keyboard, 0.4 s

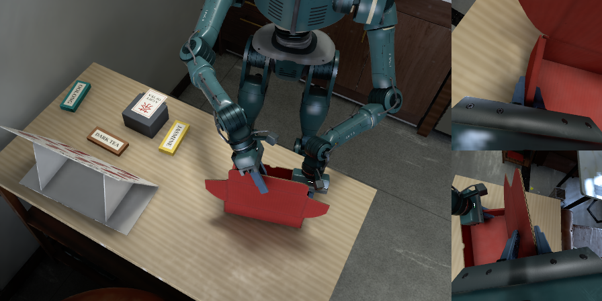R 114 1059 631, 43 79 -44, -22 -38 -90, 30. L 260 1292 686, -11 87 -47, -98 -1 21, 9. Base. Camera 1314, 1 82 57, 100 -1 0

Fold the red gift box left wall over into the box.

R> d2 f2 w8 k1 x30 L> x9
